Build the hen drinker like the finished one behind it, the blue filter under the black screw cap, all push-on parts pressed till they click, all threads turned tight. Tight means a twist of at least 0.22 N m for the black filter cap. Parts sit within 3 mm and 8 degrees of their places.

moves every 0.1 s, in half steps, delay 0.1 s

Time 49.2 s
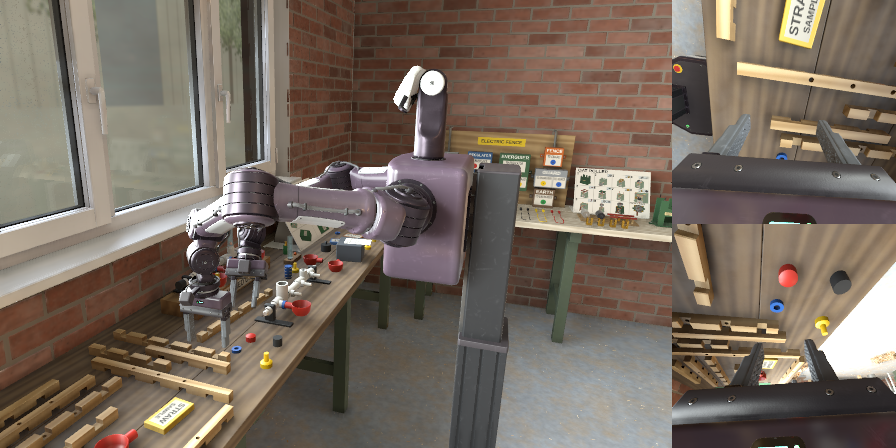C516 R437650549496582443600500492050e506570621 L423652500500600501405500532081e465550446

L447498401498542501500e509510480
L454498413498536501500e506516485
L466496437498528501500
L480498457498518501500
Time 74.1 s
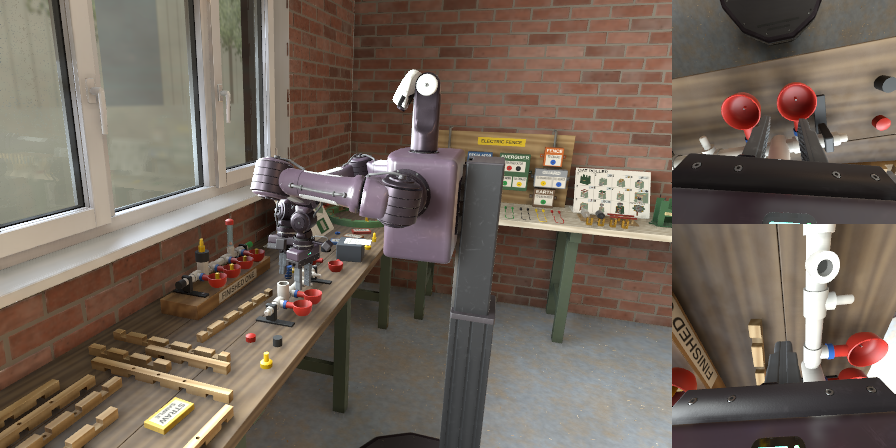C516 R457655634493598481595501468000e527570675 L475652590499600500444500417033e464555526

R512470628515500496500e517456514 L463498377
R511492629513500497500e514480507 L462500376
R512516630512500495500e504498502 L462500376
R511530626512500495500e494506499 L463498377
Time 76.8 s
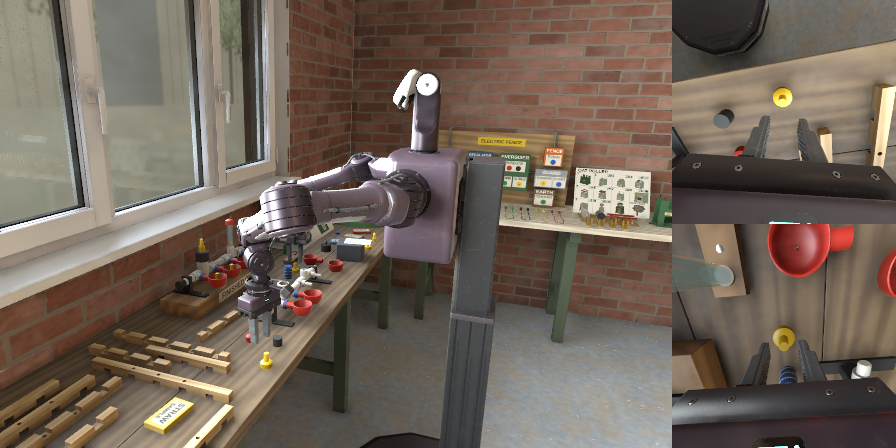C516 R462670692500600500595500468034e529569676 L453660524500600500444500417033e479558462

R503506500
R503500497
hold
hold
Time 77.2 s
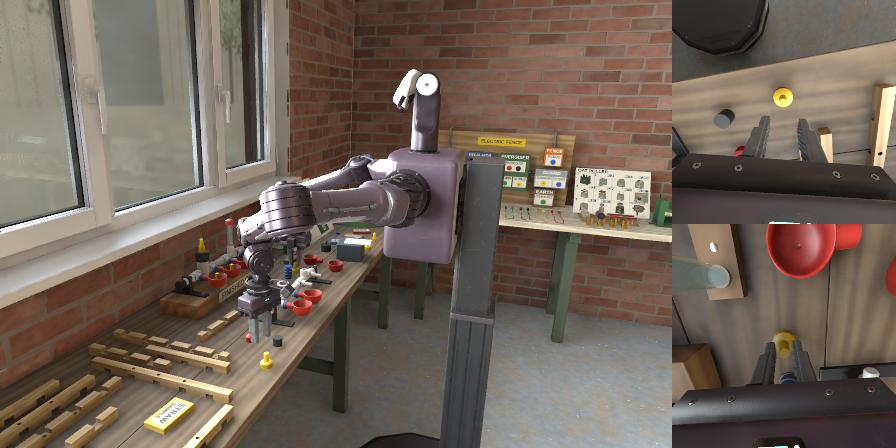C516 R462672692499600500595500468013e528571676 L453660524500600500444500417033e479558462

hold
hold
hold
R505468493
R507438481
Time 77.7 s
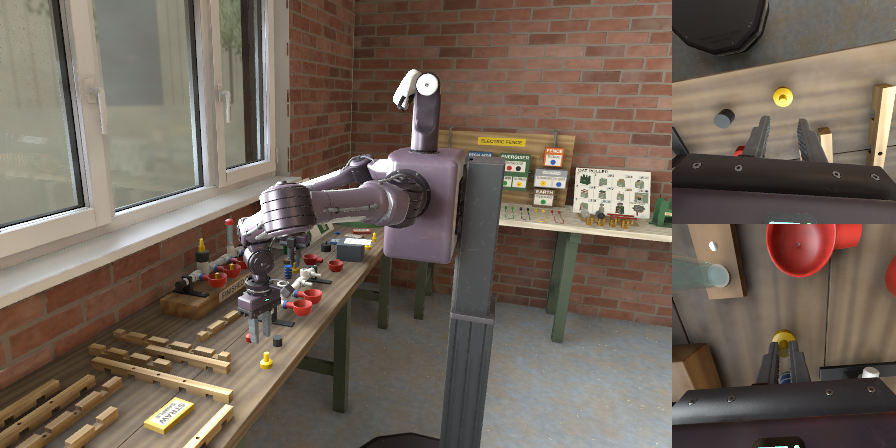C516 R462670691499600500595500468012e529569677 L453660524500600500444500417033e479558462

R514418457
R520410434e523450515 Le497502505
R523406421e516434507
R526410413e510432499
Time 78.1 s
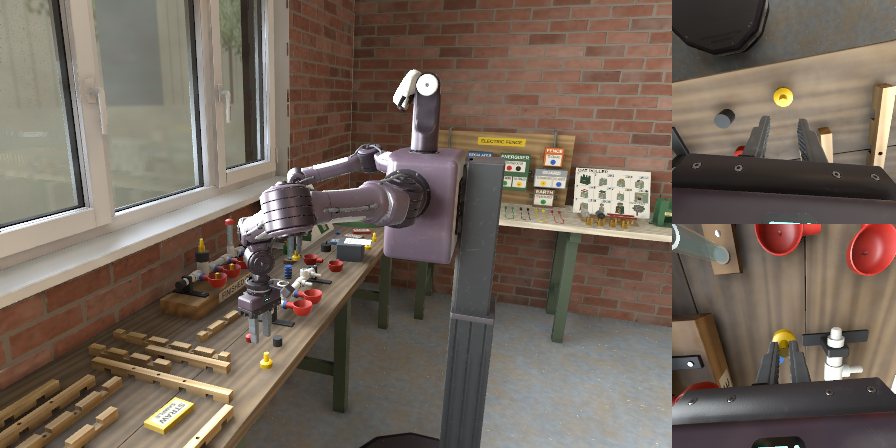C516 R465653681499600500595501468012e535562681 L454660524500600500444500417033e479558462

R530424405e505438493
R532442395e499454490
R533464387e489462483
R534484381e478472479
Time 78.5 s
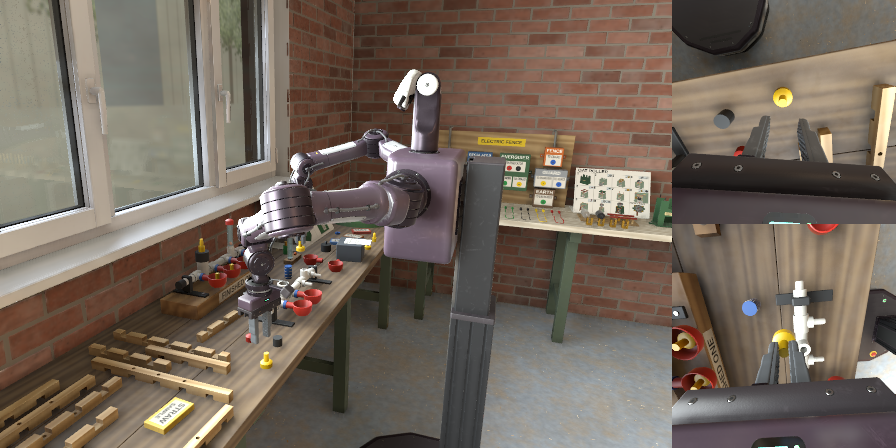C516 R470638659499600500595501468012e539548681 L453660524500600500444500417033e479558462

R534504378499500498500e468488477
R534520381
R533538387
R531550393
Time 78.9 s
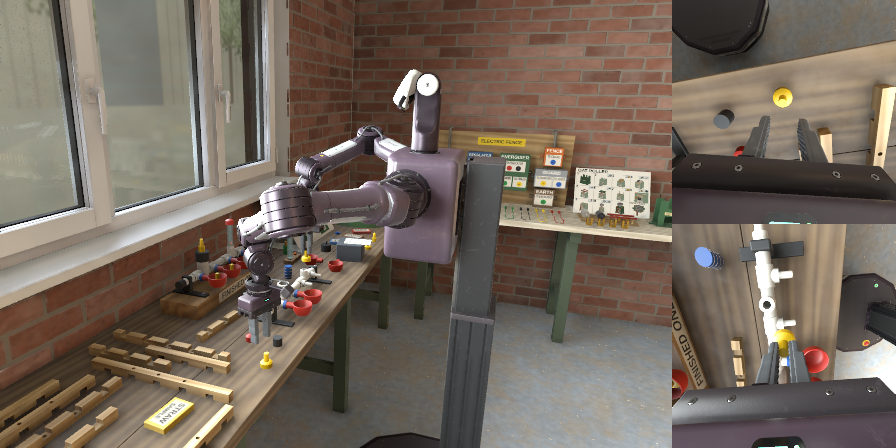C516 R478642629500600501595500468012e530546675 L453660524500600500444500417033e479558462

R527556405
R526556419
R520544439
R513528463
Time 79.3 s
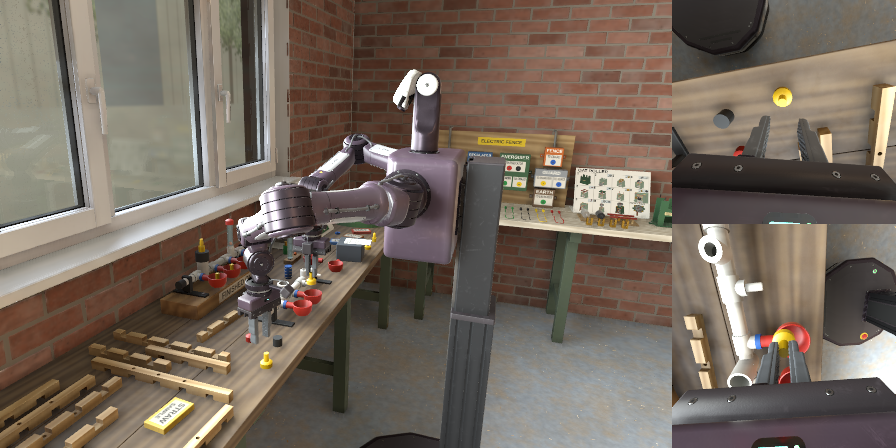C516 R483653611500600500595500468012e519553667 L453660524500600500444500417033e479558462

R507512484e488506489
Re496496495
R501498502
hold
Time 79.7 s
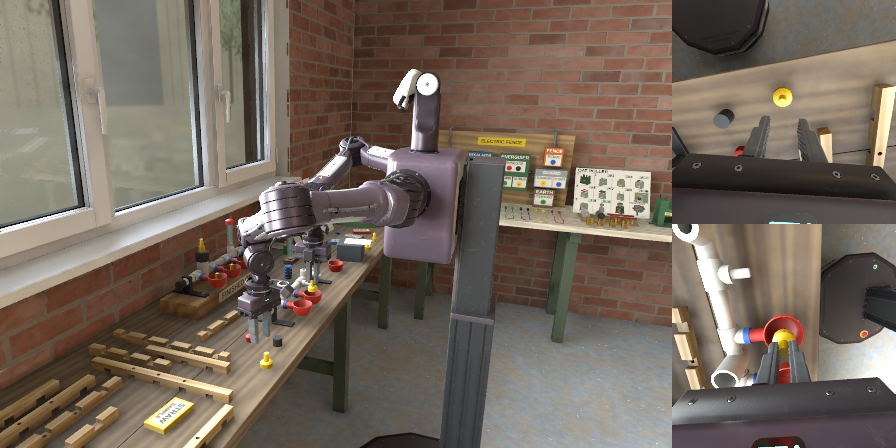C516 R483655609500600500595500468012e518554666 L453660524500600500444500417033e479558462

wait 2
R503500503
hold
R503500503
R503498503
hold
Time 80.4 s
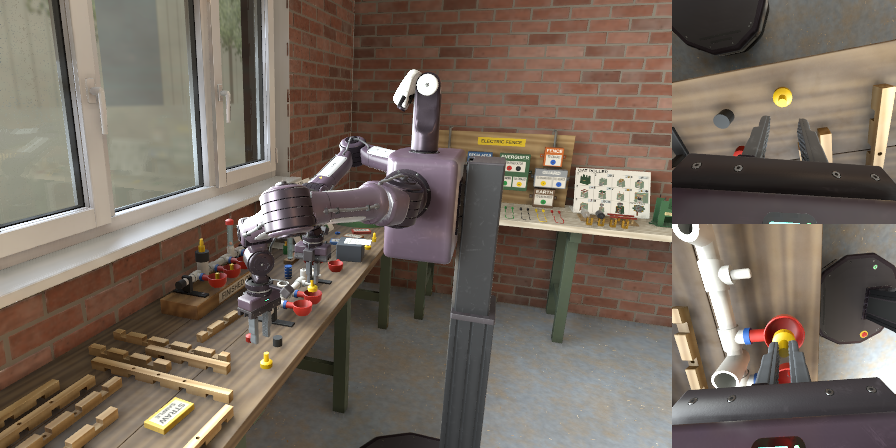C516 R483655609500600500595500468012e518554666 L453660524500600500444500417033e479558462

hold
R503516500
R504532502
R504534502
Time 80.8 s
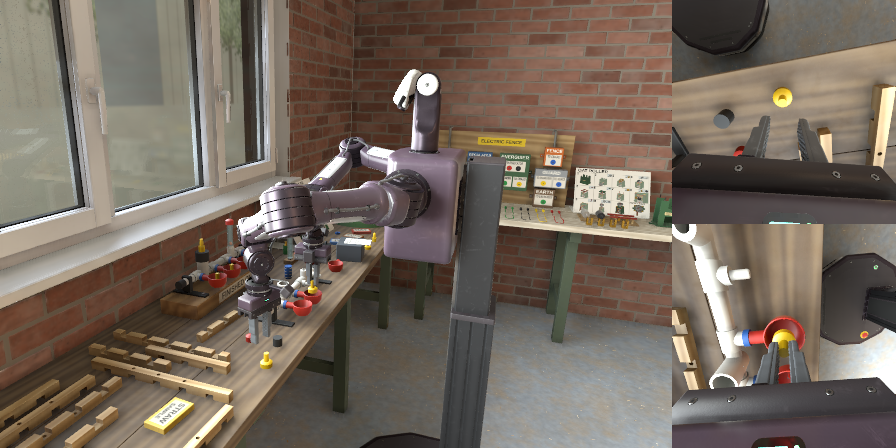C516 R483658609500600500595500468012e518555666 L453660524500600500444500417033e479558462

R503526500
R503522500
R503518500
hold
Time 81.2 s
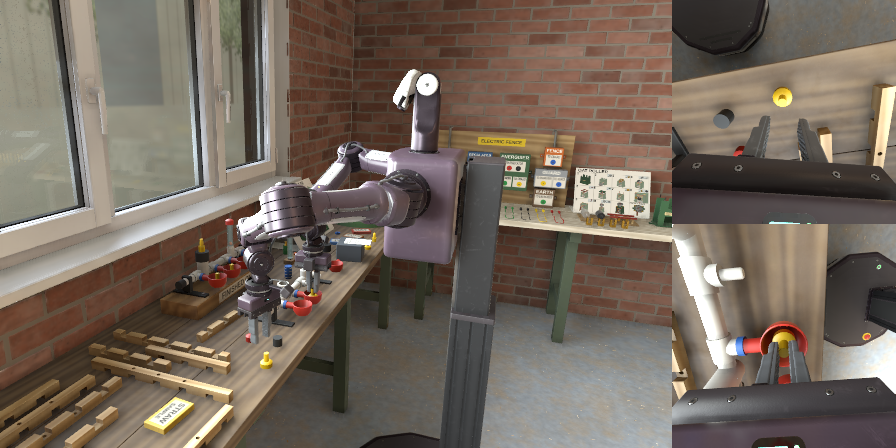C516 R484664609500600500595500468012e517559665 L453660524500600500444500417033e479558462

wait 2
R503500503500500500510
hold
R503500500
hold
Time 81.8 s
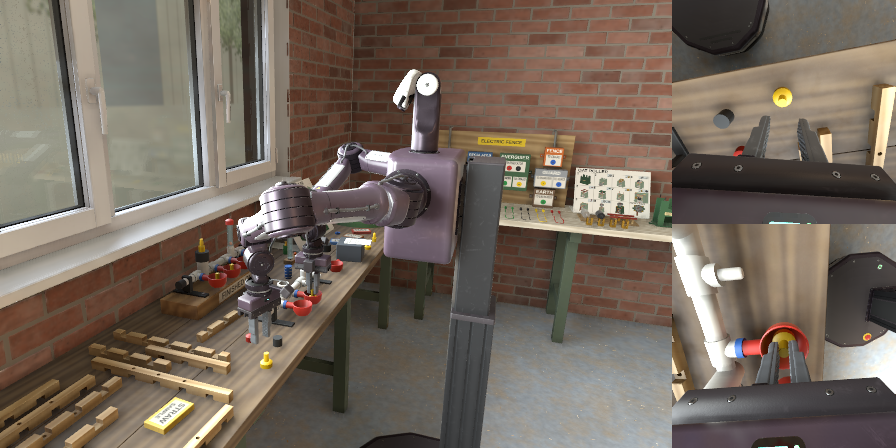C516 R484665609500600500595500468021e516559665 L453660524500600500444500417033e479558462

hold
hold
R503488500
R503472500
R497462515500500500529 L510504497
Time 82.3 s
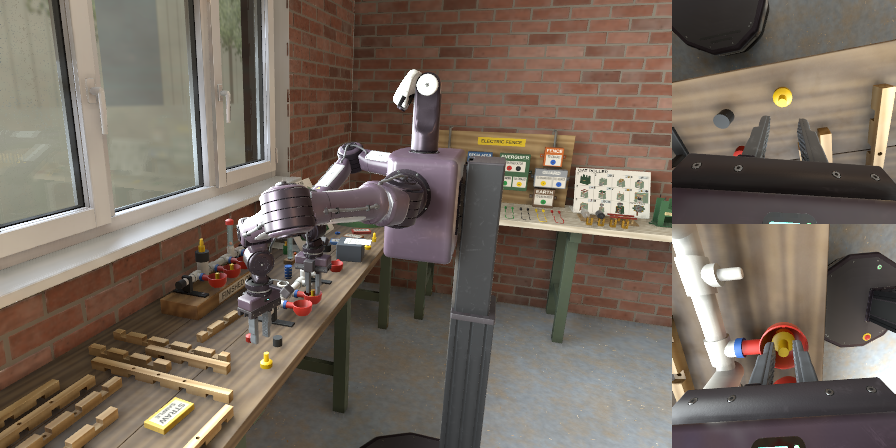C516 R484664609500600500595500468022e516559665 L453660524500600500444500417033e479558462

R490460542 L523518494
R485460570e537466532 L526520494
R477456594
R473458611
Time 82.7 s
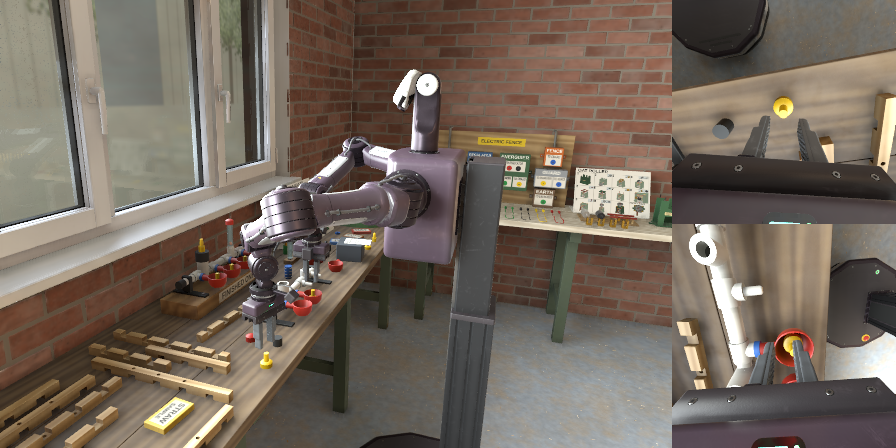C516 R481655618500600500595500468024e522553670 L457663522500600500444500417033e480560461

R471472618
R470490621 L503498500
R469500622e525498518
R469506616e513500510
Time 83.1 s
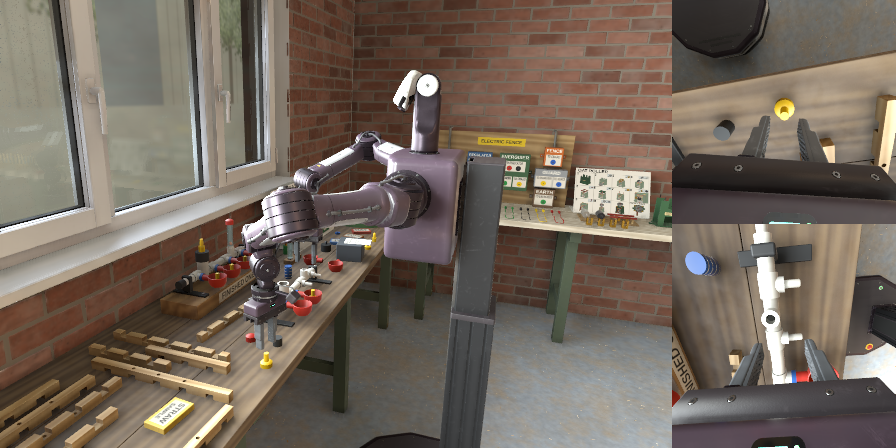C516 R475649643500600500595500468051e533550678 L457663523500600500444500417033e480560461

R473512608e503506503
R479514588
R486510561
R494504534
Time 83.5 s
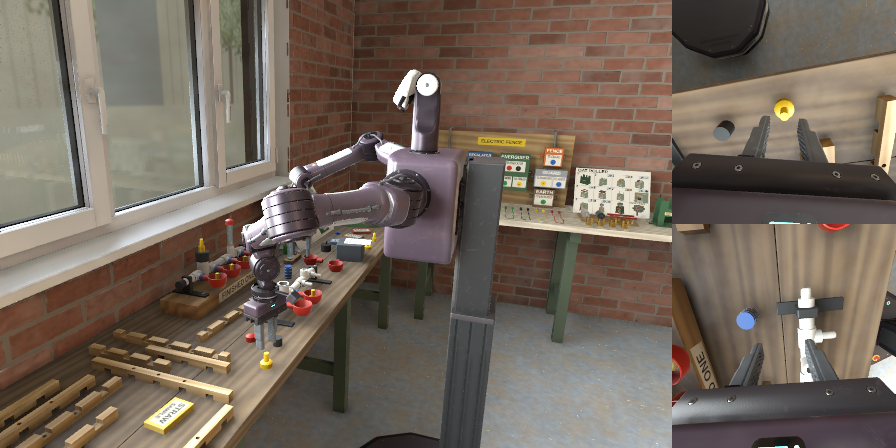C516 R469652667500600500595499468051e535551679 L457663523500600500444500417033e480560461

R499500511
R501498502
hold
hold
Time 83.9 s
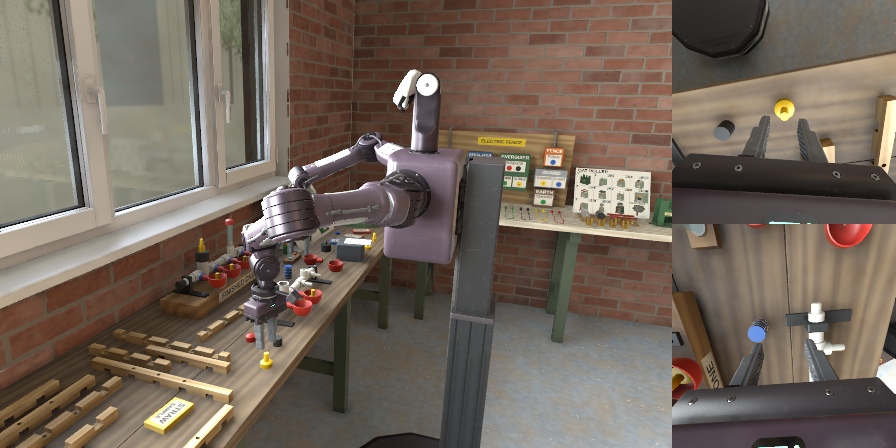C516 R468652672500600500595500468051e535551679 L457663522500600500444500417033e480560461

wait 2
R503500497
hold
R503498497
hold
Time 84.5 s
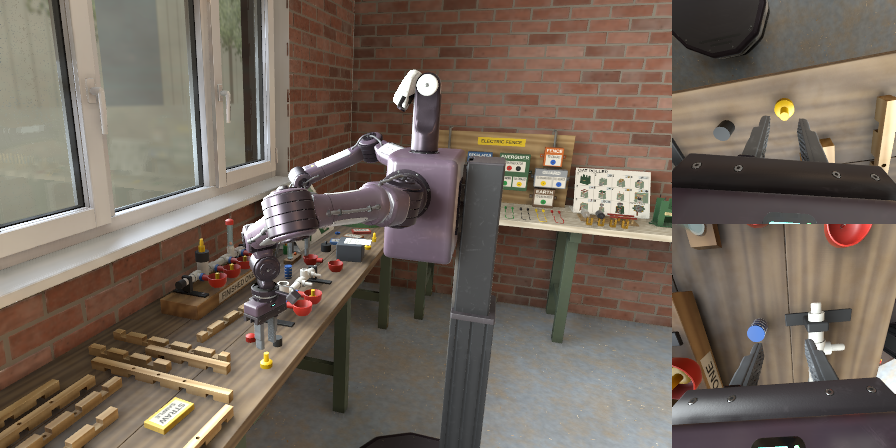C516 R468653671500600500595500468051e535551679 L457663523500600500444500417033e480560461

hold
L500520500
L500538500
L502538499
L502528499500500500466e492520506
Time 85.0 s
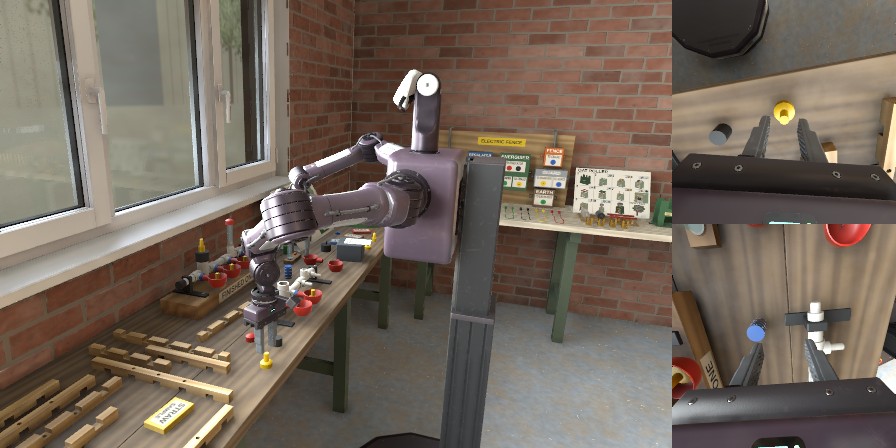C516 R468652671500600500595500468051e535551679 L457668523500600500444500417033e479562462

L503516500
L503506500
hold
L502500499
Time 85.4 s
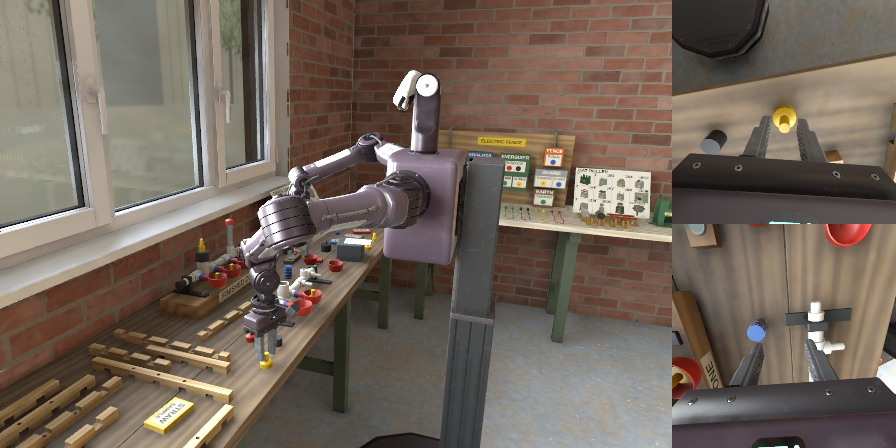C516 R468652671500600500595500468051e535551680 L457672523500600500444500417025e478564463

hold
hold
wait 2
L504470505
L506438513500502500500
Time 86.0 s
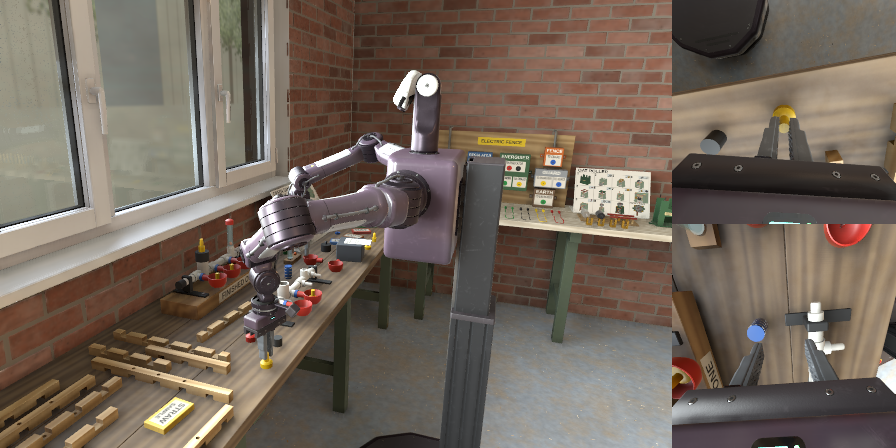C516 R468653671500600500595500468051e535552679 L457672523500600500444500417011e478564463

L512416537500506500500
L519404557500508500500
L522400570499510498500e469450547
L523404577499512498500e466424565
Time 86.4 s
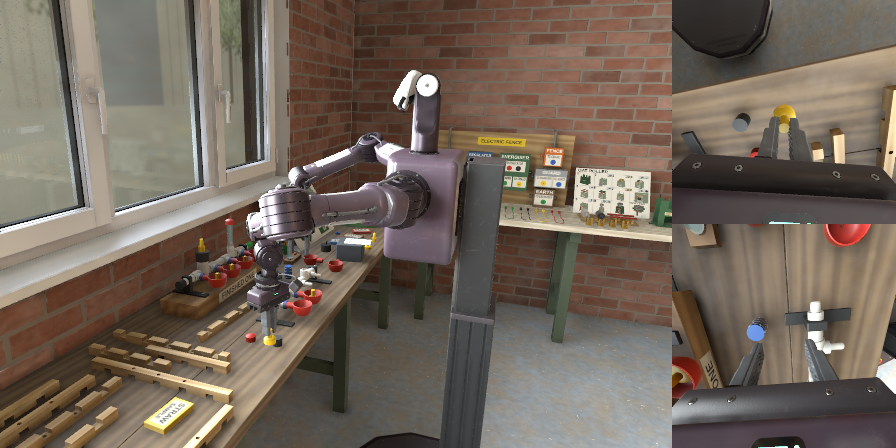C516 R468652671500600500595500468051e535552679 L459655530500600501441500419011e478559464

L527424589500512500500e466422581
L532446601500510500500e463448596
L535474611500510500500e460476609
L536502616502512499500e464494619
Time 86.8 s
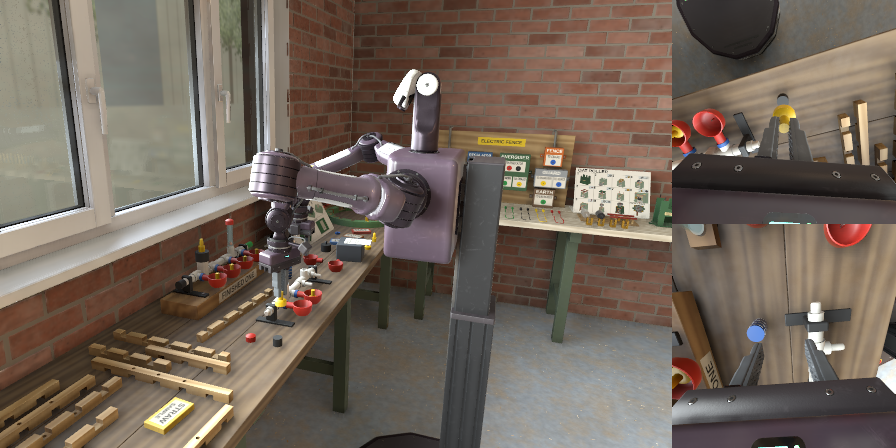C516 R468653671500600500595500468051e535551679 L465638550500600499434499425011e470544481

L534530612502512499500
L530550605500510500500
L529562591501510502500
L525564573503508500500
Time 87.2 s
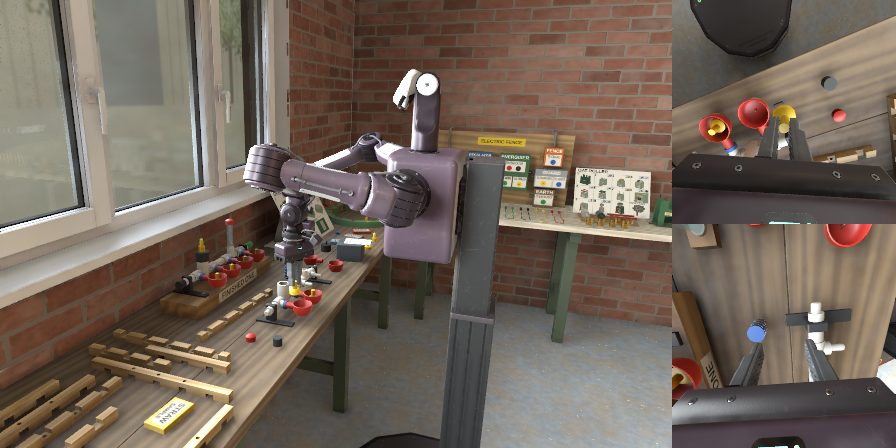C516 R468653672500600500595500468051e535551679 L472644575500600499428499431011e464546508

L517550551503506500500e501528564
L510530531501504502500
L506514513
hold
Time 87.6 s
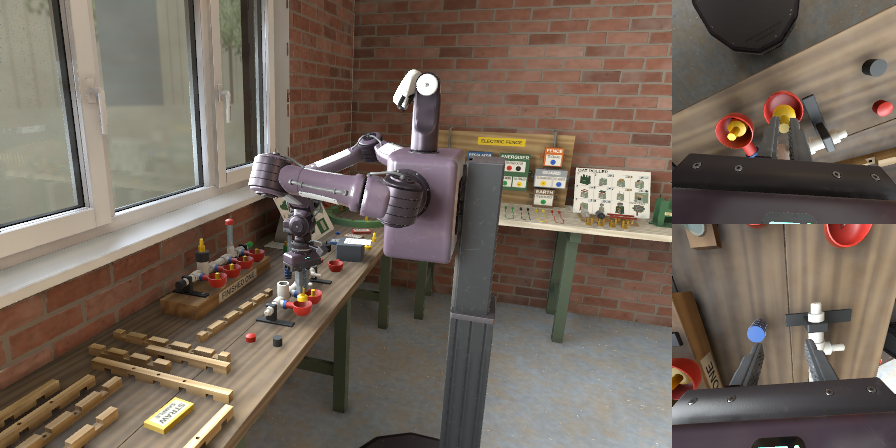C516 R468653672500600500595500468051e535551680 L476655588500600499425500434011e464553523

hold
L500498497
hold
hold
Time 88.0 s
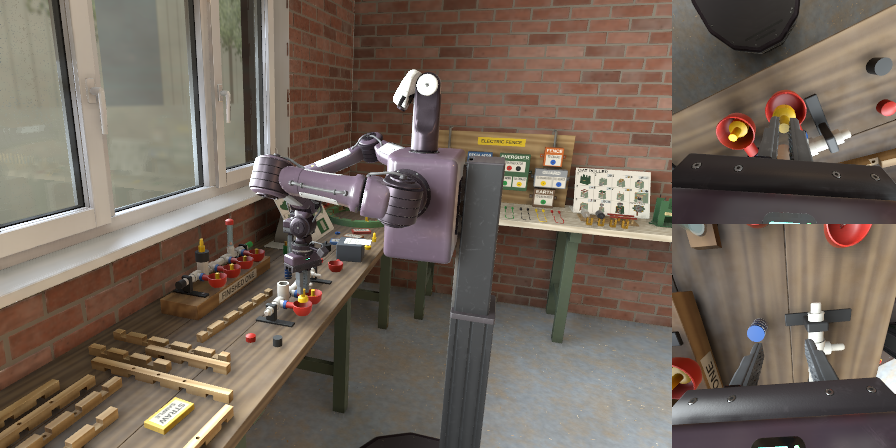C516 R468653671500600500595500468051e535551679 L477655588500600500425500434011e464553524

L499516496
L499532493
L499532493
L499524496
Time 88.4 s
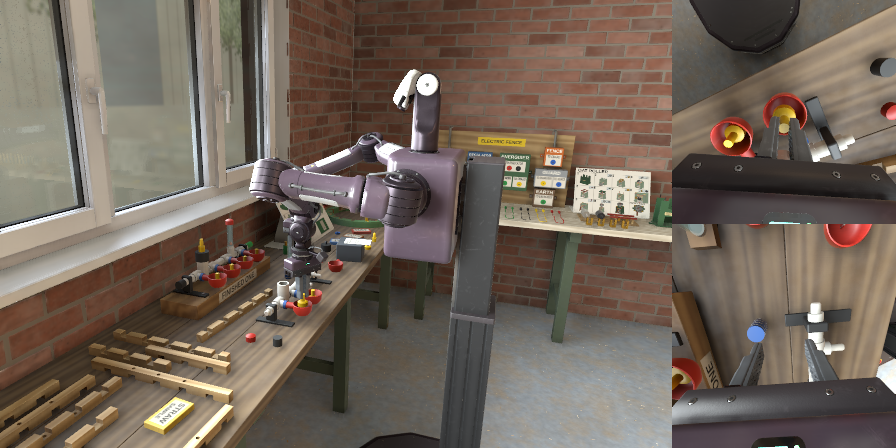C516 R468653672500600500595500468051e535551680 L476661588500600499425500434011e463556524

L502520496
L503518497
L502510499
hold
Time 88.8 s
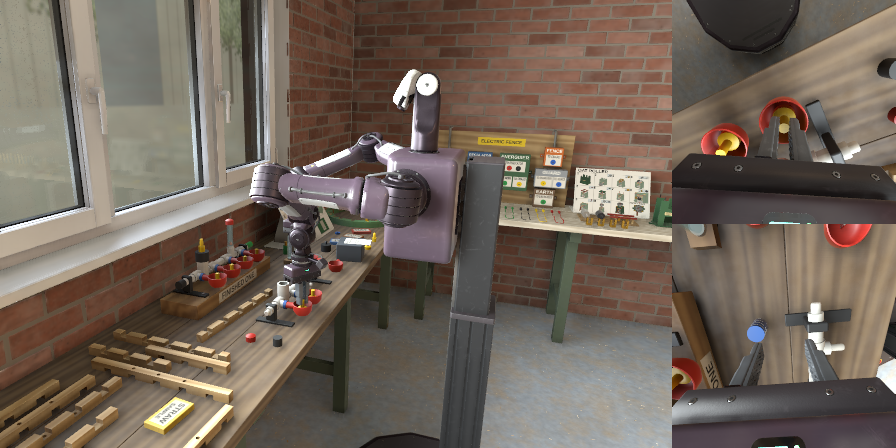C516 R468653672500600500595500468051e535551680 L476665588500600499425500434011e463559525

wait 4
L502500496
hold
hold
hold
L500498497502500499510
hold
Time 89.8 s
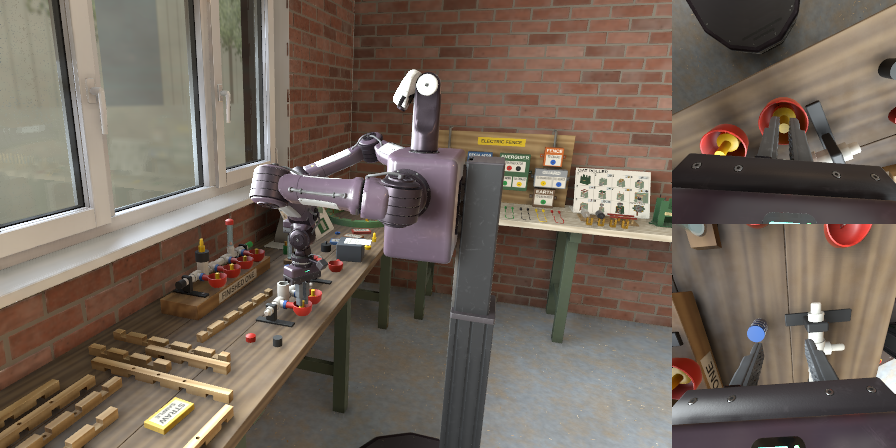C516 R468653672500600500595500468051e535551680 L476665587500600500425500434011e463559524

hold
hold
hold
hold
L499484490504504502500
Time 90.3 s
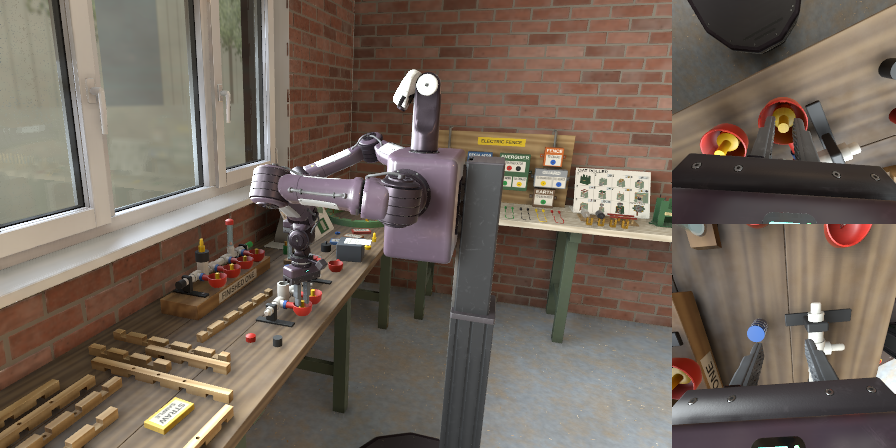C516 R468653672500600500595500468051e535551680 L476665587500600500425500434021e463559524

L496460480508508504500
L485448457517516504527e496464414
L472450432528526508500e505458363
L469460416536530512500e524468332
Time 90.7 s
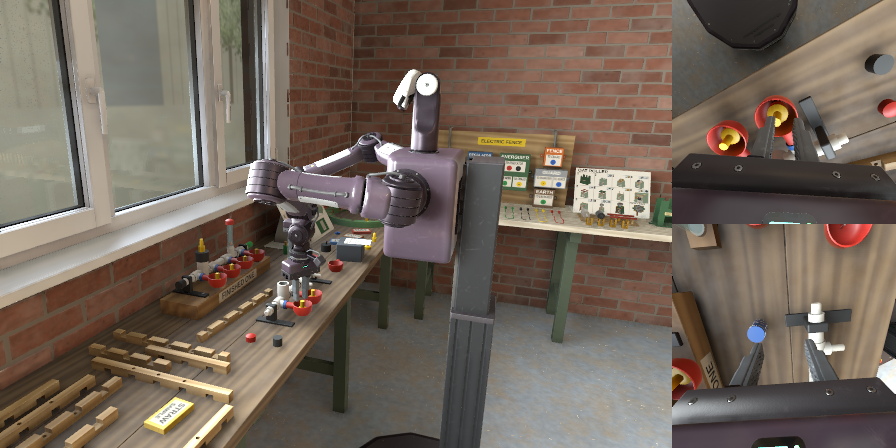C516 R468653672500600500595500468051e535551680 L474658583499600507420503440021e462554513

L470480411536530515500e545496322
L470498413534530516500e566524326
L471520418534530519500e586552337
L471540425535530520500e598570361
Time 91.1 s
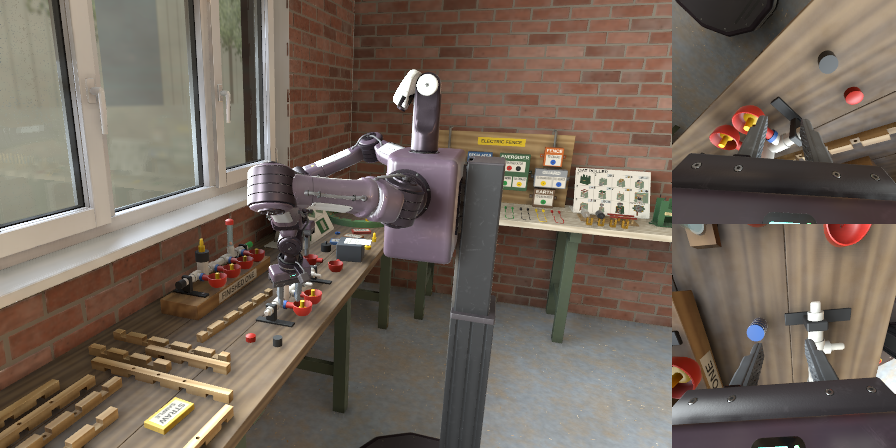C516 R468652671500600500595500468051e535551679 L467653564494594534408508462047e472552474

L479544437528524518500e586562403
Re496504498 L484534453518516516500e560542444
L491518476509508511500e529522479
hold
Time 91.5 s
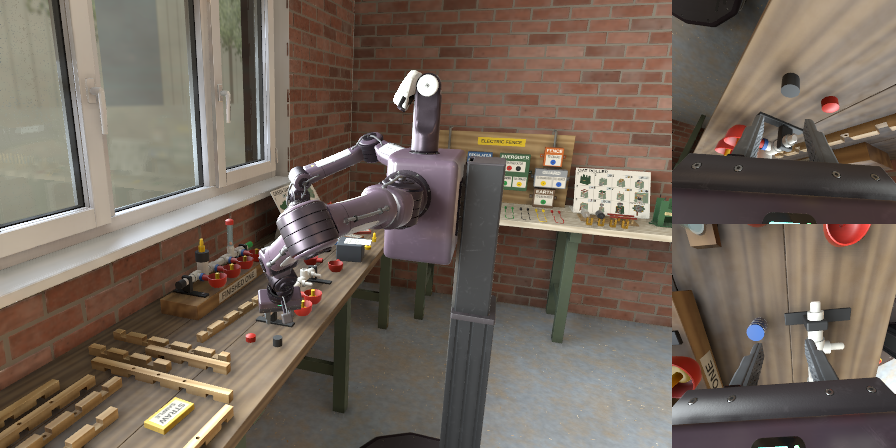C516 R468652671500600500595500468051e535552680 L462661551490583555402501480048e490565451

hold
L503498500500500500500
hold
hold
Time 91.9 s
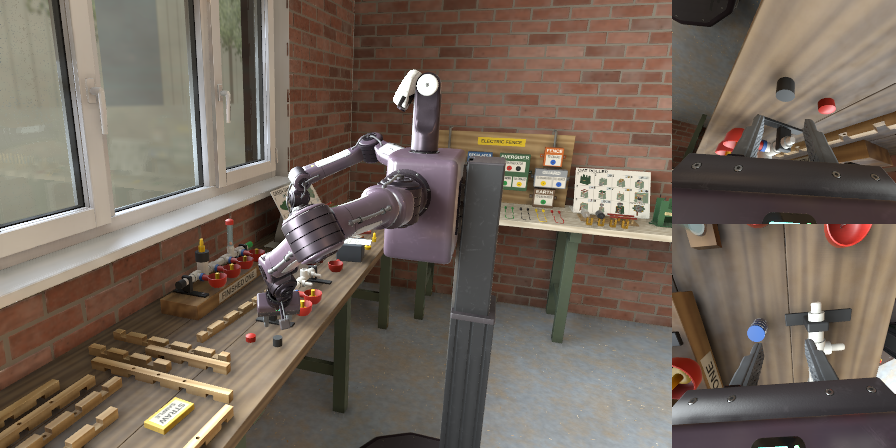C516 R468653671500600500595500468051e535552680 L461662550489582556402500481048e491566450

hold
L501500502
hold
hold
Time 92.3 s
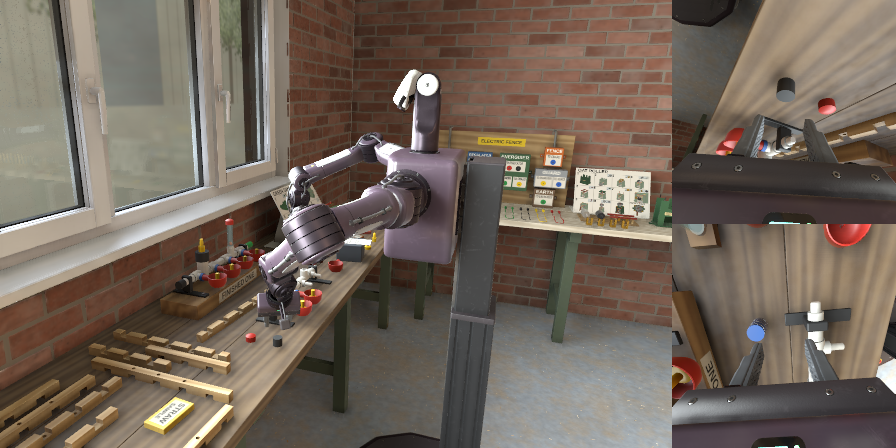C516 R468652671500600500595500468051e535552680 L461662550489582556402500481048e491566450

hold
L503532500e486516512
L501562502e478534521
L501564502e481536518
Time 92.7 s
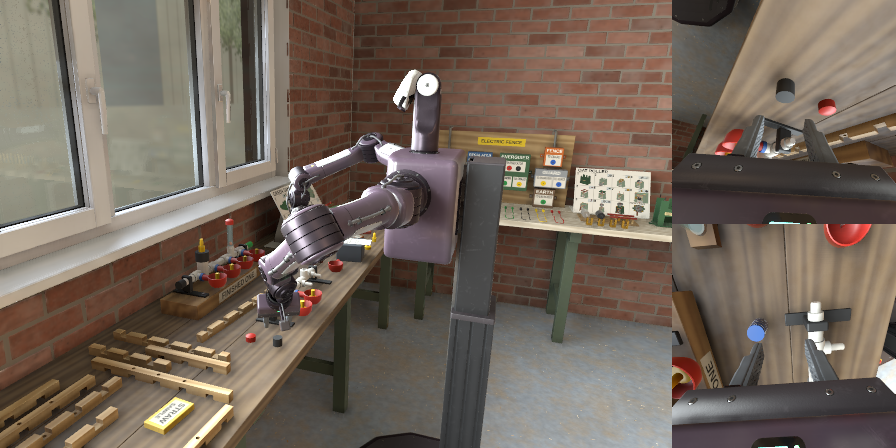C516 R468653671500600500595500468051e535552680 L461665550489582556402500481048e490567451

L501550502500500500460
L502530499500500500460
L502510499501500502460
hold
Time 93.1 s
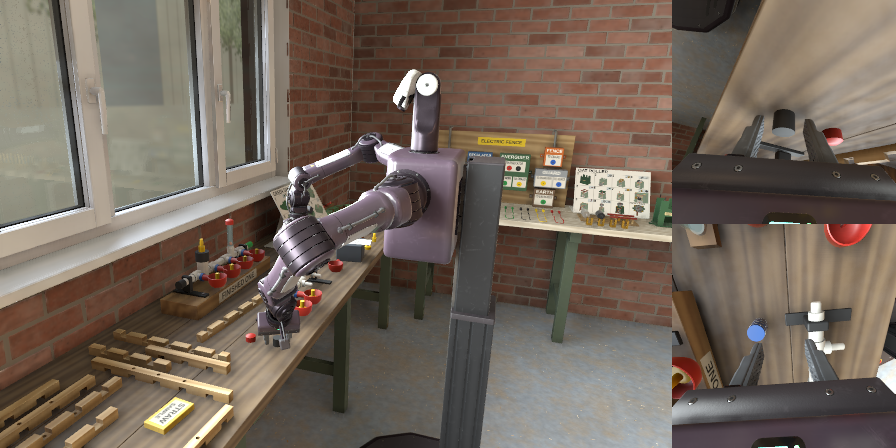C516 R468653671500600500595500468051e535552680 L461677550490582556402500481048e487573454

L503498500500500500460
L501498502500500500472
L500498500
hold
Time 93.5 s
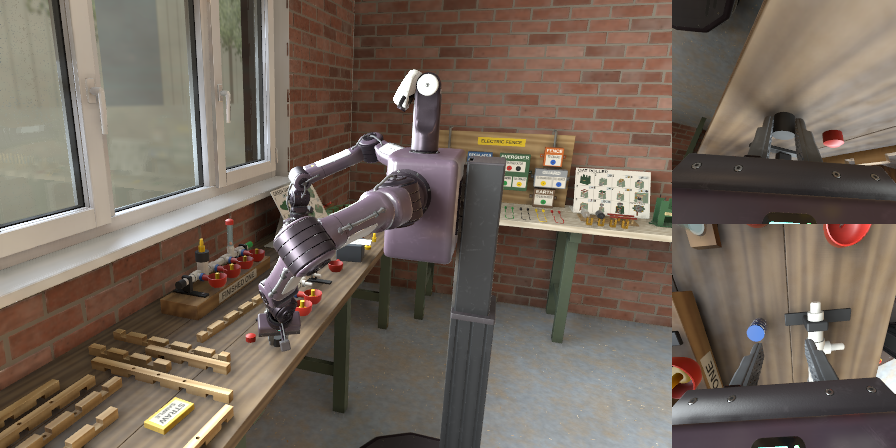C516 R468652671500600500595500468051e535552680 L461677550489582556402500481025e487573454

hold
hold
L503476500
R498502501 L502458499498502501500
R476518509 L497460497495518509500
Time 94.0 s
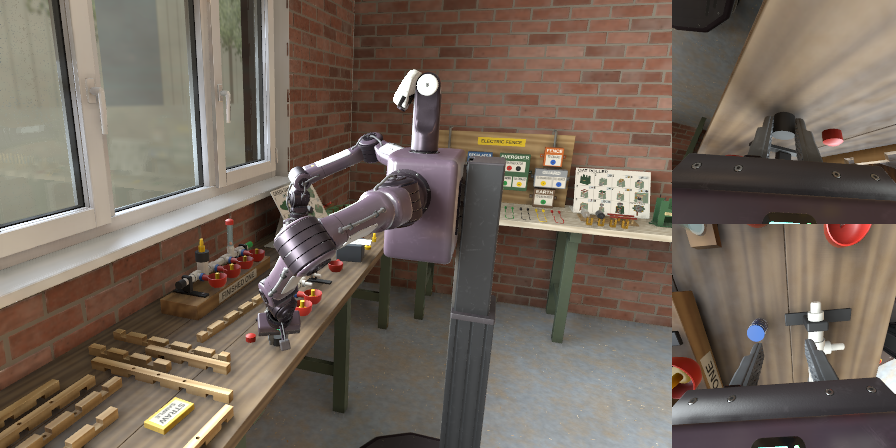C516 R468653671500600500595500468051e535552680 L461675550489582557402500481025e488572453

R455534514e450538471 L493468495493534519500
R452538514 L486468493492550528500
R463530512 L484462490488562533500
R481512505 L483458488488568536500
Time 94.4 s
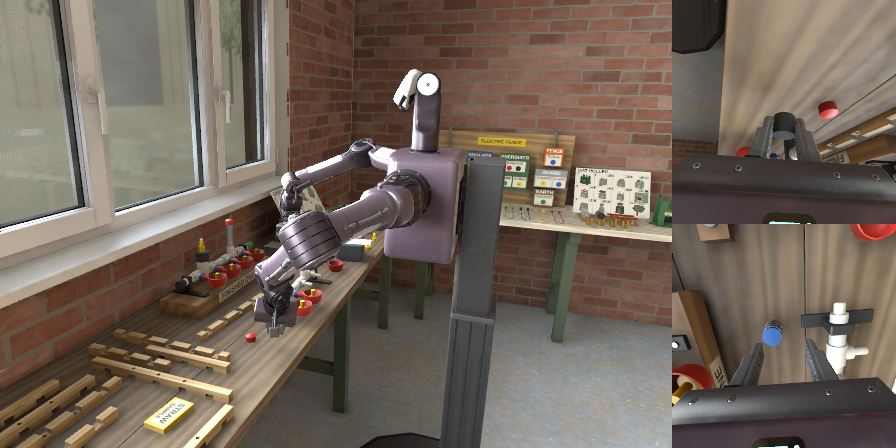C516 R459660674501600500595499468051e525559674 L458666549492583555402483512025e490568451

L484458487488570536500
R503498500 L481462487488570536500e488478507
L476468486490572535500e482478513
L470478483491572533500e483482517
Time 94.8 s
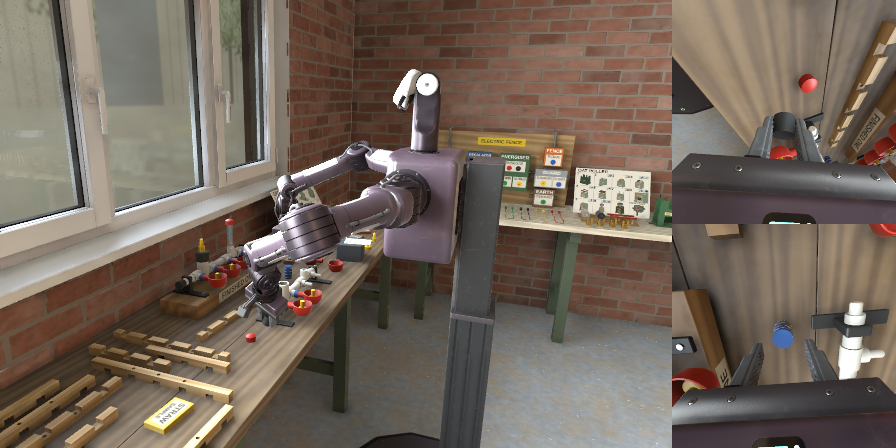C516 R457661675500600500595500468051e525559673 L454657546497586550431462561025e489564452

L467484483494572534500e483486514
R503498500 L465490480494574534500e478484521
L461494478496574532500
L461498478497574531500
